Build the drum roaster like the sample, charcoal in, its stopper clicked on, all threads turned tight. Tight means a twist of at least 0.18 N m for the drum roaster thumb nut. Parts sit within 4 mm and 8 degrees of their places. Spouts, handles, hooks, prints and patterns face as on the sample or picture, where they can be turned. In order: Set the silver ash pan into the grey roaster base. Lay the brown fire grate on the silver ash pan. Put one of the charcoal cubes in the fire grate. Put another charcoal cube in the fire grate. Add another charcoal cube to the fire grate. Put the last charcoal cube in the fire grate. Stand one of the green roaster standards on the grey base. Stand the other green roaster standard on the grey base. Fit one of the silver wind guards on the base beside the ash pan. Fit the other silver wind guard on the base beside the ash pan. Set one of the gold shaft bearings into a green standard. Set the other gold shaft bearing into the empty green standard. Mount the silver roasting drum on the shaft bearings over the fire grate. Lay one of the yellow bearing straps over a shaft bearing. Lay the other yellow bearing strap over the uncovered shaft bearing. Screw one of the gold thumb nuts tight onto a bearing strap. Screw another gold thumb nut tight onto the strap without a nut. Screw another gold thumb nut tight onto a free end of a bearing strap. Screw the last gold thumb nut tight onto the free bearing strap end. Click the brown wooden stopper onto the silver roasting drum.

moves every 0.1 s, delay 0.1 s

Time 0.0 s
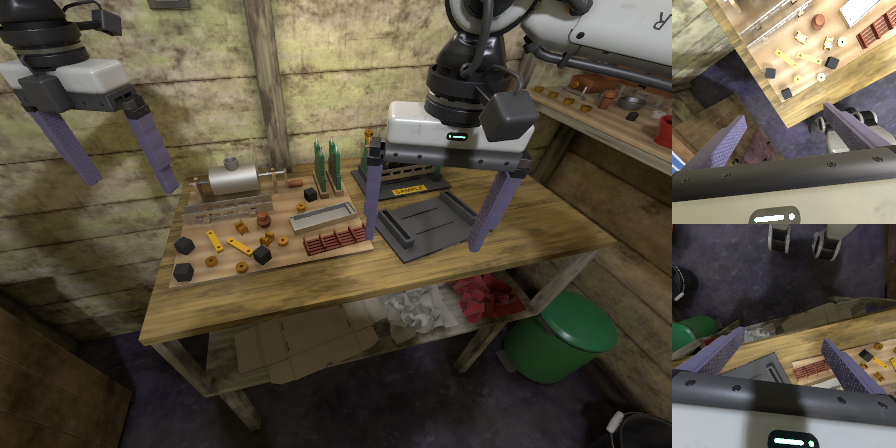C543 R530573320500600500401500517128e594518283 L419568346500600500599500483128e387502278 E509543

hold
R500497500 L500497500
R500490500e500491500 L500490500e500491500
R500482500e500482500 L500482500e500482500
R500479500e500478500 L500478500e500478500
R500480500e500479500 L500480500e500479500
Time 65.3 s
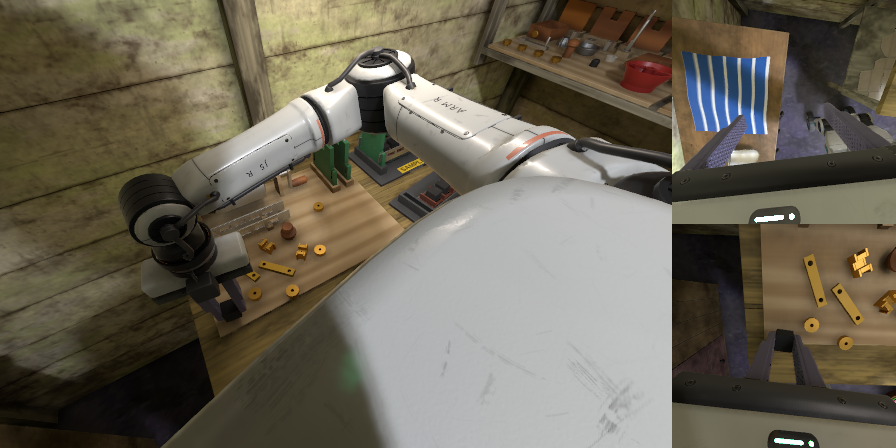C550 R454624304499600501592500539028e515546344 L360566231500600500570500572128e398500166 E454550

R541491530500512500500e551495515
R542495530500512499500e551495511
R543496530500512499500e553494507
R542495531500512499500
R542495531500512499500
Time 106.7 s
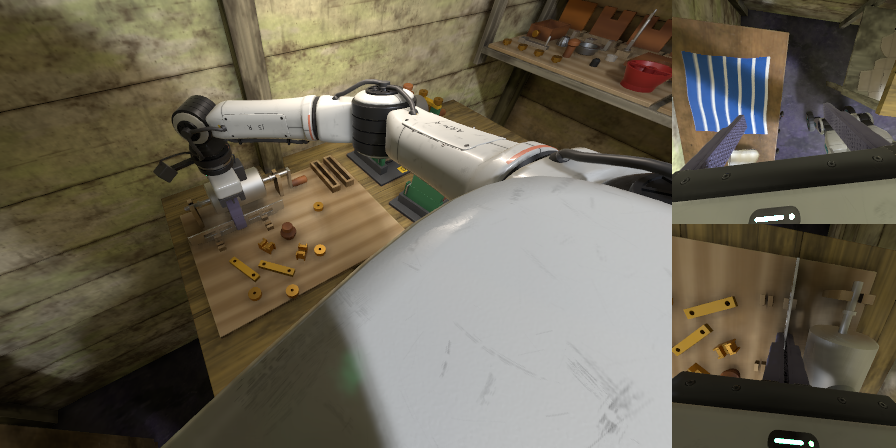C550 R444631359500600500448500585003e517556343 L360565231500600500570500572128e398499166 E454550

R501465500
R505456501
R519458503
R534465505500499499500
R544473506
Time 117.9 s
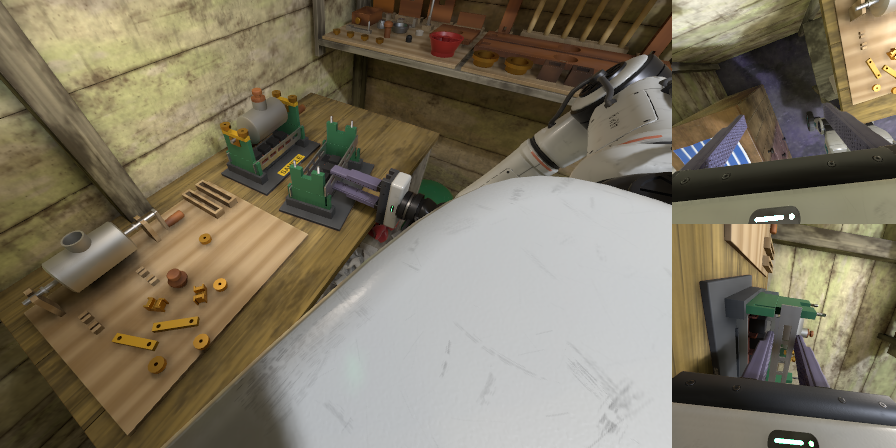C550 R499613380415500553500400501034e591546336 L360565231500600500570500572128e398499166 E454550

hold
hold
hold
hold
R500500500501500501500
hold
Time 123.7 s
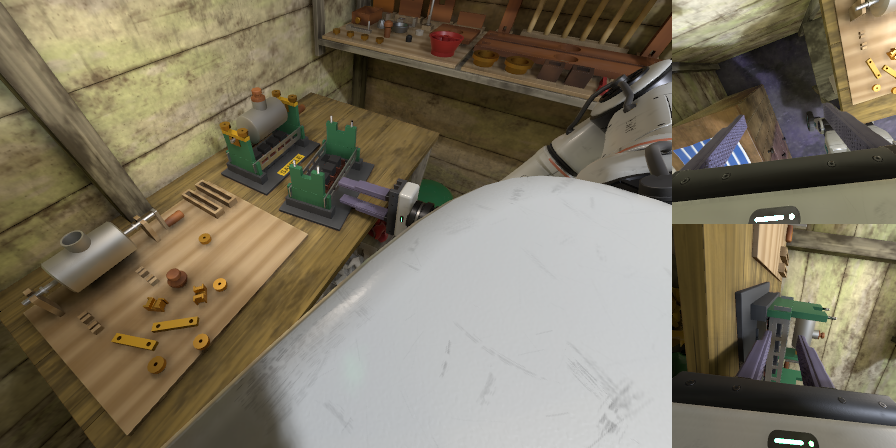C550 R505618374415512552490401507042e598544330 L360565231500600500570500572128e398499166 E454550

R501473482492493485500e530467462
R501475482492493485500
R500477482492494485500
R497478483493495484500
R494482484493496483500e502482490
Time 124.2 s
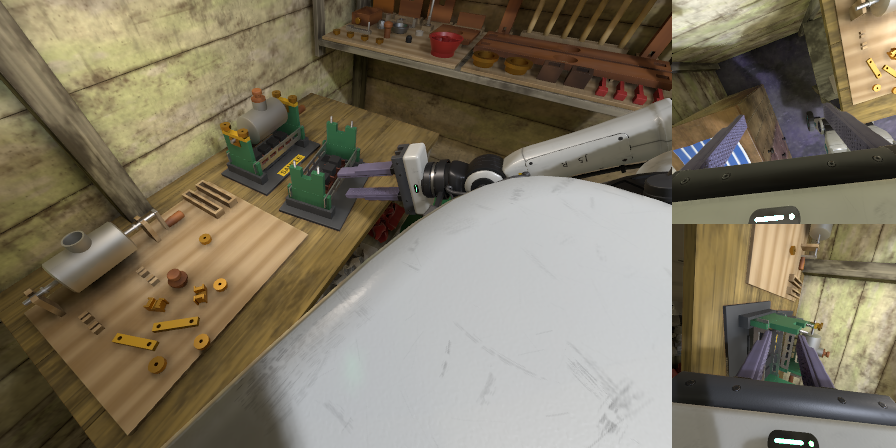C550 R505603365418542538463409519042e613528311 L360566231500600500570500572128e398499166 E454550

R491486483493496484493
R488489484493497484500
R485490485493498484500
R484492487494499483500
R482495488494499483500
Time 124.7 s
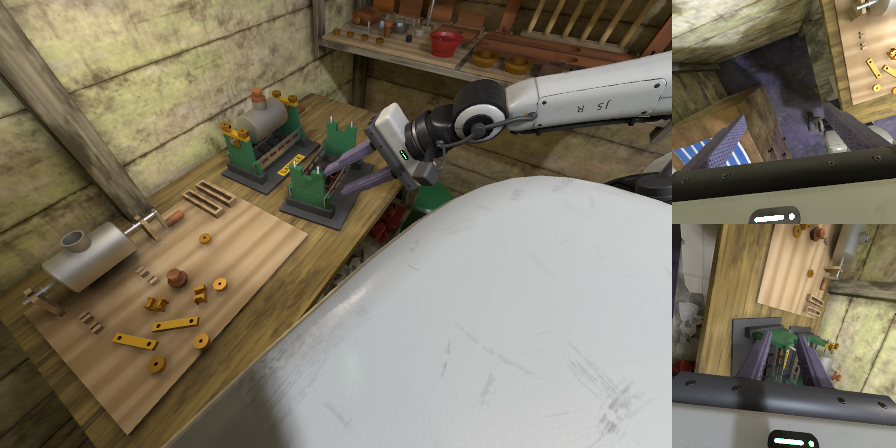C550 R500595356433570526436428527038e611525312 L360565231500600500570500572128e398499167 E454550

R480498488493500483500
R478500489493501483500
R476501490494501483500
R475502490494502483500
R475502489493502483500
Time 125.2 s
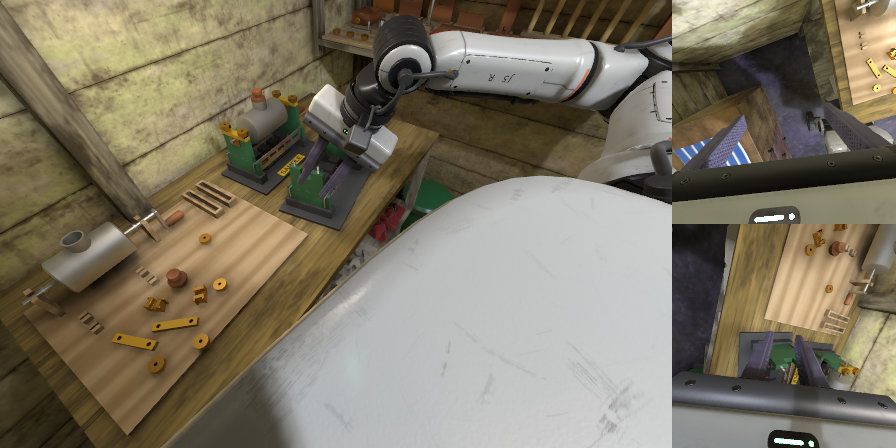C550 R488593350459590516417456534035e590543337 L360565231500600500570500572128e398499166 E454550

R475502489493501483500e427516525
R475503488493501483500e429508517
R475503488494501484500e434502510
R477502490494501486500e444494505
R483501492496501489500e460489502
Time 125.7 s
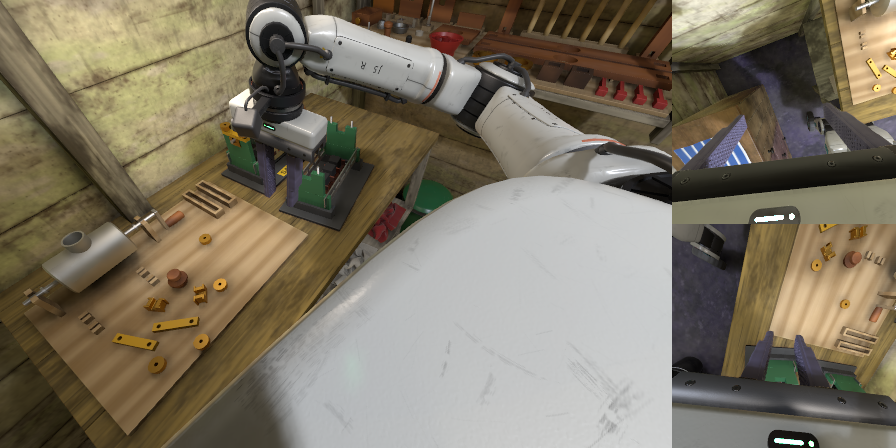C550 R474595344490599504409489541035e552552349 L360565231500600500570500572128e398499166 E454550

R492500496498500494500
R498500499
hold
hold
hold
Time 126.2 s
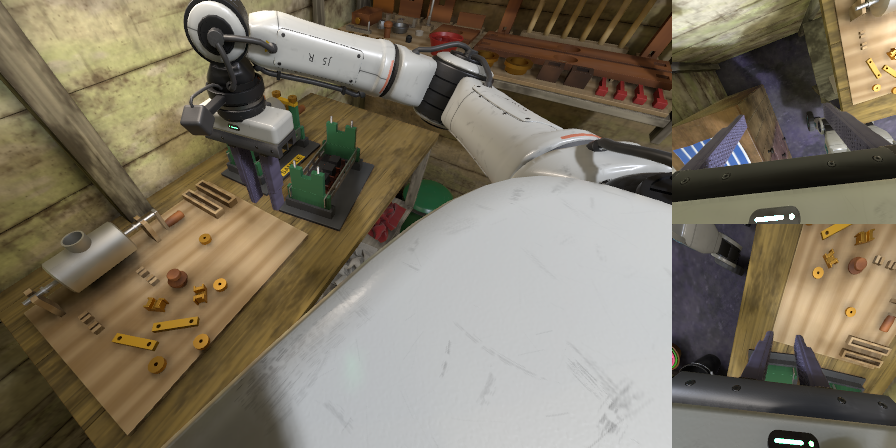C550 R470595342501600499409501542035e541549350 L360565231500600500570500572128e398499166 E454550

B500500502
B500500512
B501500527
R499500499 B502500542
R498500499 L499501498 B502500554
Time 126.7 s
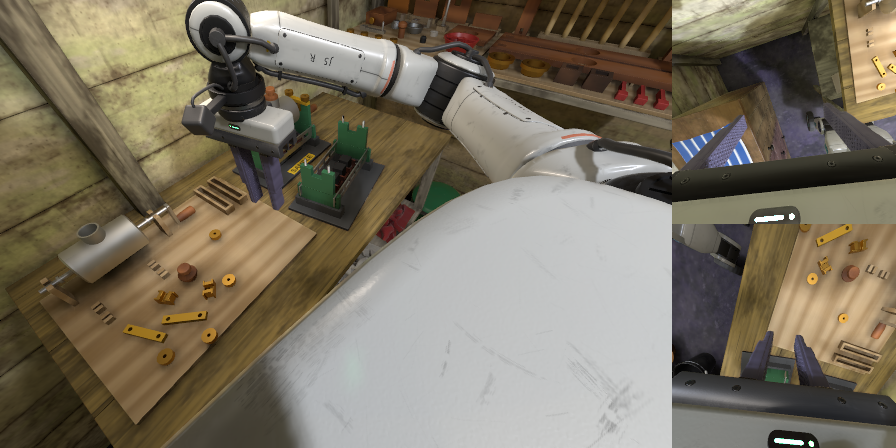C550 R470595342500600499409500542035e543549349 L360565231500600500570500572128e397499168 E454550

B503500564
B503500569
R499499500 L500500499 B503500569
B502500566
B502500560
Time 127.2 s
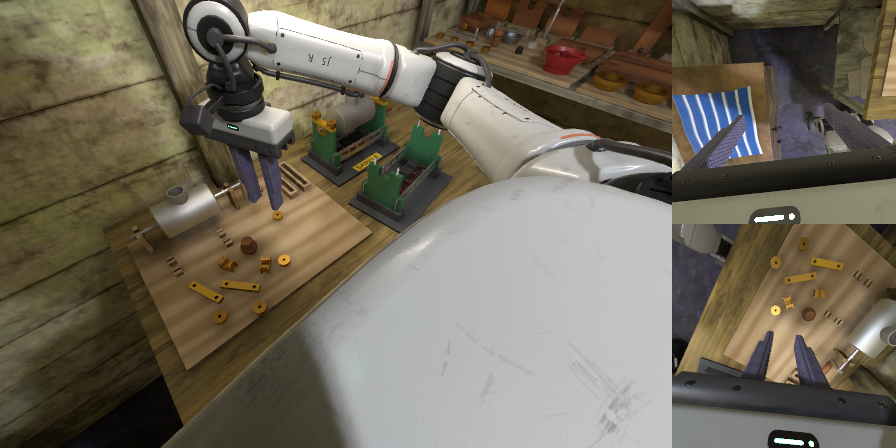C550 R469595341500600499409501542035e544549349 L360566231500600500570500572128e397499169 E454550

R501500500 B502501550
L500499501 B502500536
L500500502 B501500521
hold
R502500501 L501499502
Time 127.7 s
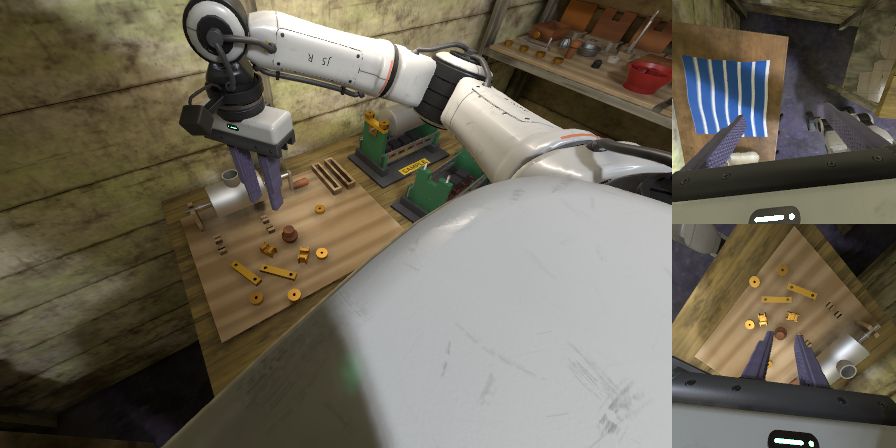C550 R469595341500600500409501542035e541549350 L360565231500600500570500572128e398499166 E454550

hold
L500500500
hold
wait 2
R500493500500504500497e500492501
R499487500500508500500e501483502
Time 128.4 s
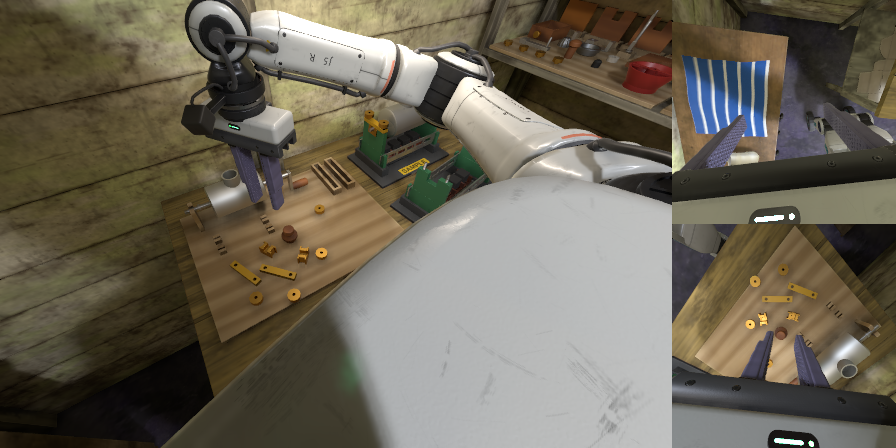C550 R470595342500600500409500542035e541549350 L360565231500600500570500572128e398499166 E454550

R498490500500512500500e499485501
R498496499500516500500e501486501
R498500499500518500500e502486501
R497501500500519500500
R497500500500519500500e499493501
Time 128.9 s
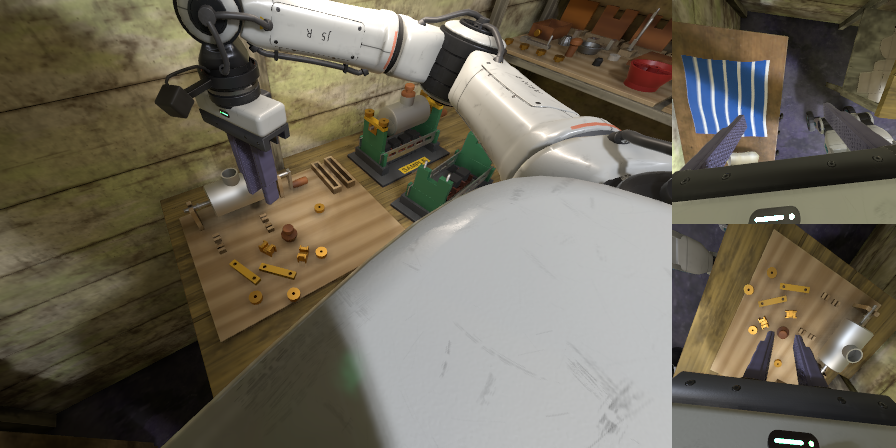C550 R469590341500600500422500563032e541540350 L360564231500600500570500572128e398499167 E454550

R498502499500518500500
R497501499500518501500
R497501499500518500500
R497500500500518500500
R498501500500518500500
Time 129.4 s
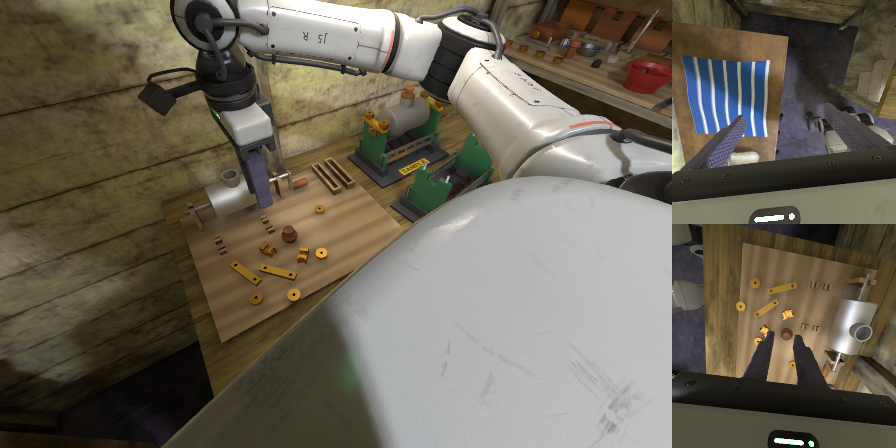C550 R467592341500600500449500586032e540539350 L360565231500600500570500572128e398499166 E454550

R498501500500518500500
R497501500500518500500
R497502499500518500500
R498503499500518500500
R498505500500518500500
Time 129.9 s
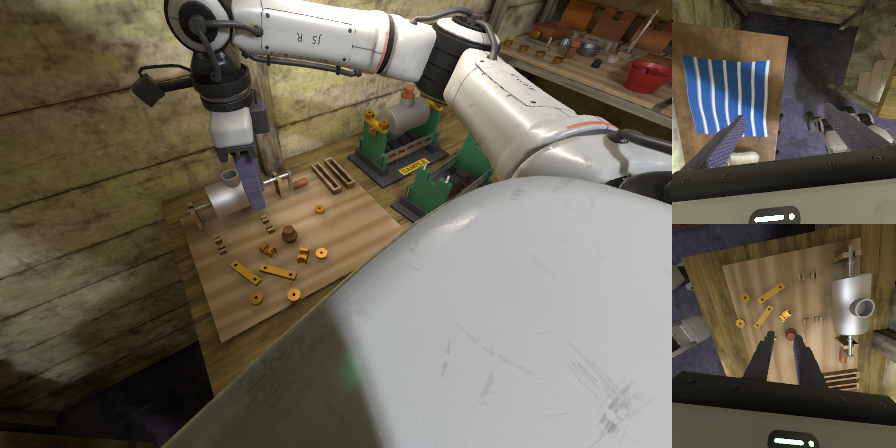C550 R466592341500600500481500598032e539540350 L360565231500600500570500572128e398499166 E454550

R497507500500518500500
R497509500500518500500
R498510500500518500500
R498514499500518500500
R497518499501518500500
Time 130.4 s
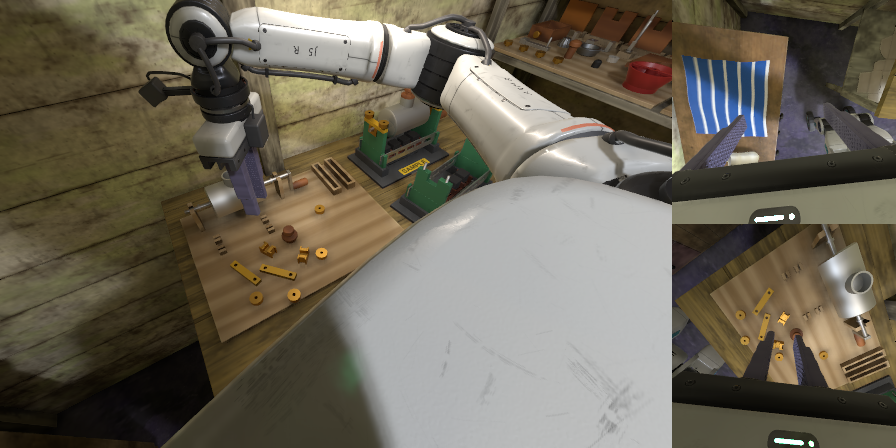C550 R465596341500600499516501599032e538541350 L360565231500600500570500572128e398499166 E454550

R497525500501517500500
R498532500500516500500
R499542500500514500500
R498547500500510501500
R499541500500505501500
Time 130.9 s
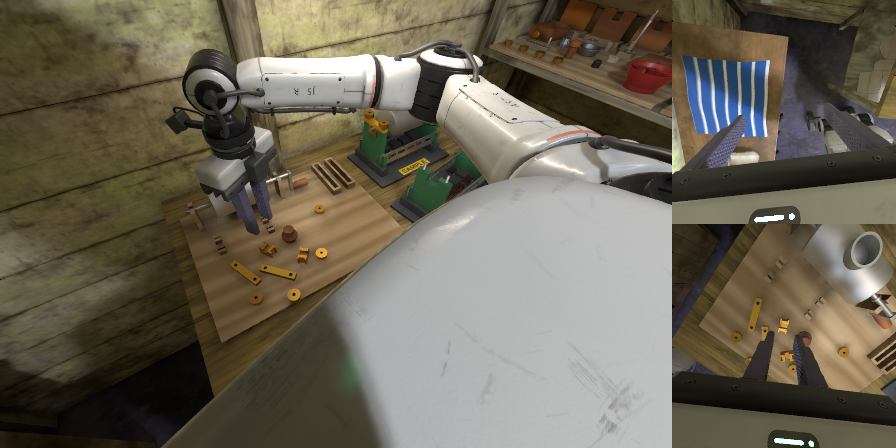C550 R463612341501600500546500589032e537548350 L360565231500600500570500572128e398499166 E454550

R500529500500502500500
R500514500
R500505500
R500500500
hold
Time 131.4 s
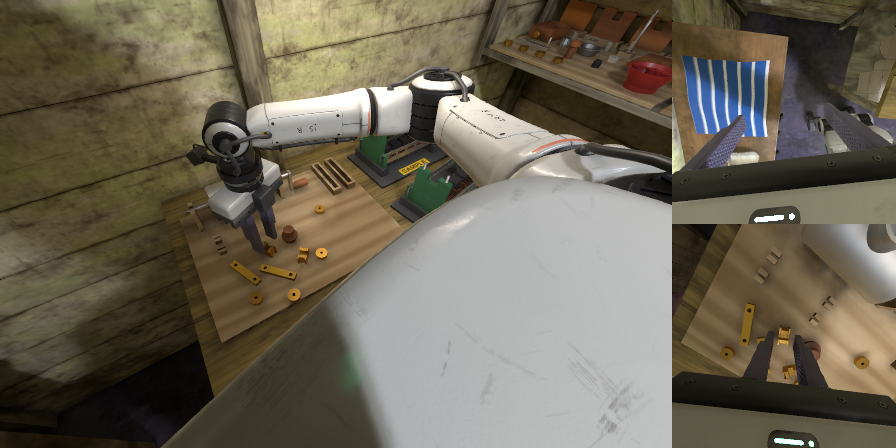C550 R463625341500600500550500587032e537554349 L360565231500600500570500572128e398499166 E454550

hold
hold
R500508500
R501515500
R501518500e500505499
R500516500501500501500e499504499
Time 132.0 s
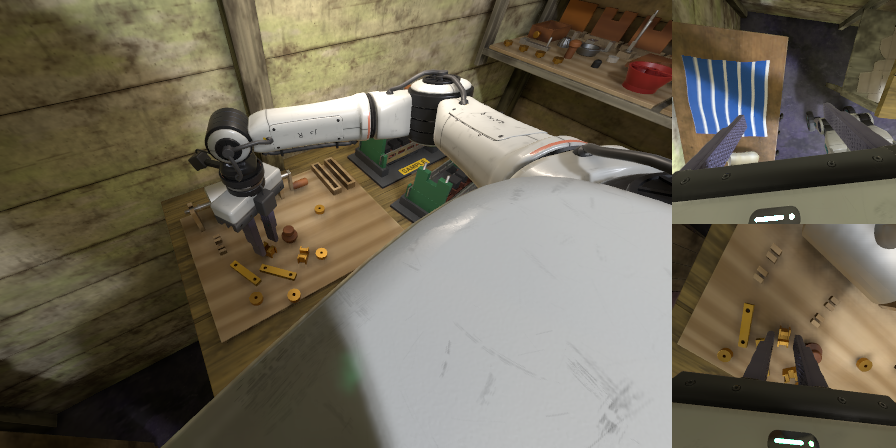C550 R463629341500600500550500587032e538555348 L360565231500600500570500572128e398499166 E454550

R500510499e501501500
hold
hold
R500500500499500500478
hold
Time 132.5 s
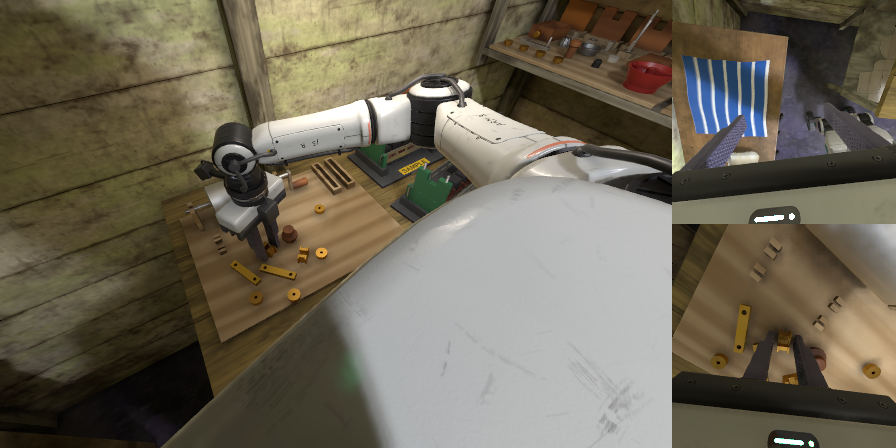C550 R463633340500600501550500587032e538556348 L360565231500600500570500572128e398499166 E454550

R500500500500500500500
hold
hold
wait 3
R500498500
R500487500
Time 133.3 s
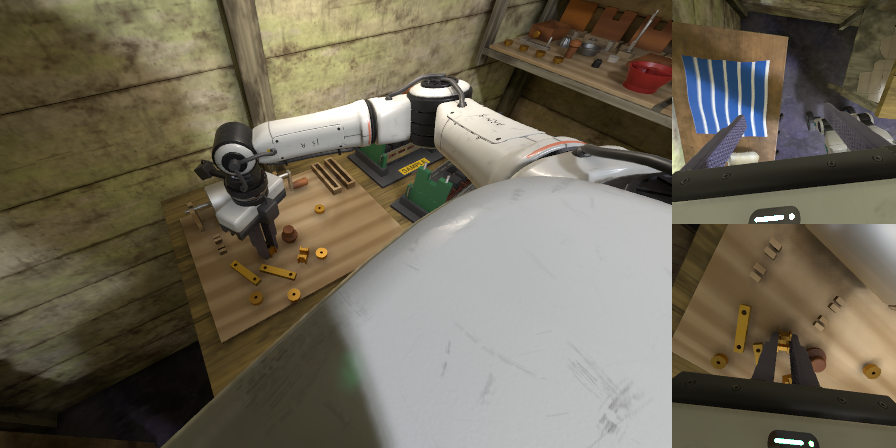C550 R463633340500600500550500587019e538556348 L360565231500600500570500572128e398499166 E454550

R502475501
R513468504500501500500
R526466508500503500500
R537472512500504499500
R543479514499505499500
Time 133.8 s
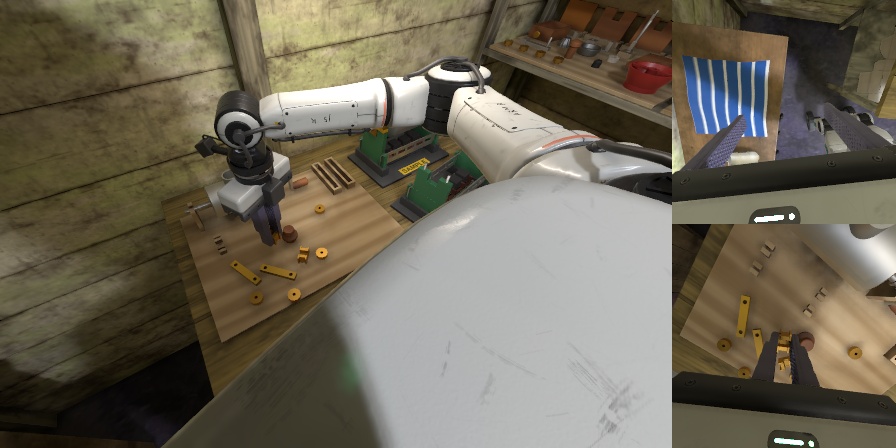C550 R469620342499600501552500586019e545550350 L360565231500600500570500572128e398499166 E454550

R546484514499505499500
R547486514500505500500
R547487515500504500500
R547487515500505499500
R547486515500505499500
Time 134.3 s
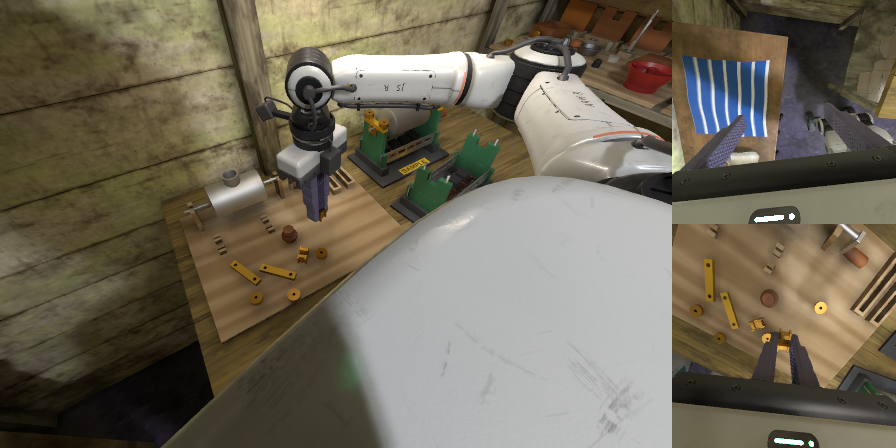C550 R494611350499600500559500581019e570545347 L360565231500600500570500572128e398499166 E454550

R547486514500505499500
R547486515500505499500
R546487515499505499500
R546487515500505500500
R547486515500505500500
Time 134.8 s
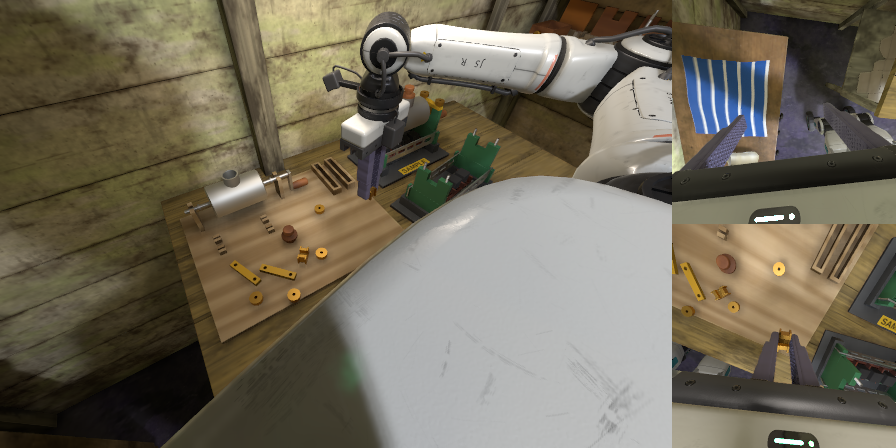C550 R520603358500600500567500575019e591540336 L360565231500600500570500572128e398499166 E454550

R547486514500505499500
R547487515500504499500
R546490515500504500500
R544494513500505500500e518499479
R532504510500504499500
